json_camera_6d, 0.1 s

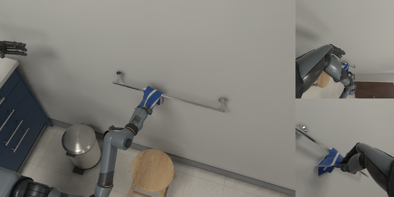R -14 63 1329, 39 -14 91, 37 -88 -29, 0, tips 16 38 124, 24 50 125, 6 50 126, -13 48 120. L -589 -206 1152, 92 30 -26, -38 46 -80, 96, tips 17 13 122, 29 -106 124, 6 -107 125, -18 -107 121. Camera 2179, 1 -55 -84
{"right": {"position": [-0.014, 0.063, 1.329], "rotation": [-0.843, -0.452, 0.291, 0.371, -0.881, -0.294], "gripper": 0.000, "thumb": [0.016, 0.038, 0.124], "index": [0.024, 0.050, 0.125], "middle": [0.006, 0.050, 0.126], "ring": [-0.013, 0.048, 0.120]}, "left": {"position": [-0.589, -0.206, 1.152], "rotation": [0.116, -0.838, -0.534, -0.379, 0.459, -0.803], "gripper": 0.096, "thumb": [0.017, 0.013, 0.122], "index": [0.029, -0.106, 0.124], "middle": [0.006, -0.107, 0.125], "ring": [-0.018, -0.107, 0.121]}}

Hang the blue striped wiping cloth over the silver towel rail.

{"right": {"position": [-0.011, 0.078, 1.367], "rotation": [-0.844, -0.454, 0.288, 0.396, -0.887, -0.237], "gripper": 0.000, "thumb": [0.022, 0.076, 0.105], "index": [0.022, 0.027, 0.113], "middle": [0.006, 0.037, 0.119], "ring": [-0.012, 0.048, 0.121]}, "left": {"position": [-0.589, -0.206, 1.153], "rotation": [0.116, -0.838, -0.534, -0.379, 0.460, -0.803], "gripper": 0.096, "thumb": [0.017, 0.013, 0.122], "index": [0.029, -0.106, 0.124], "middle": [0.006, -0.107, 0.125], "ring": [-0.018, -0.107, 0.121]}}
